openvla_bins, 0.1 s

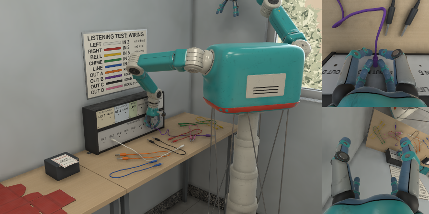R 403 -567 1868, -12 91 39, -91 5 -40, 126, tips 0 -73 123, 72 0 123, 0 72 123, -72 0 123. L -56 115 1901, -9 92 37, 6 38 -92, 23, tips 0 19 123, 18 0 123, 0 -17 123, -16 0 123. Base. Camera 1485, -1 -96 -29

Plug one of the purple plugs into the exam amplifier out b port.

128 128 128 128 128 128 255 128 128 128 128 128 128 128 128 128 128 128 128 130 125 126 128 130 129 70 128 129 128 128 128 128 128 126 128 126 128 128 128 128 128
